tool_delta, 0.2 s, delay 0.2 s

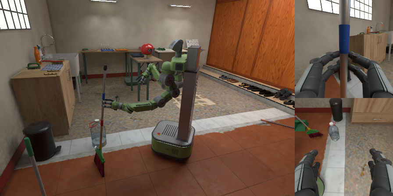R -90 634 2032, -63 74 -24, -35 0 94, 126, tips 18 -74 147, 18 74 147, -18 74 147, -18 -74 147. L -377 616 1347, -96 -10 26, 25 12 96, 14, tips 18 15 146, 18 -15 146, -18 -15 146, -18 16 145. Base. Camera 1347, 1 39 92, 100 -2 0

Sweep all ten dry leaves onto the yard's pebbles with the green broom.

R500500500500500500500t500499500i500501500m500501500r500500500 L500500500500500500486t500474487i502536478m502536479r502465480 B456438501
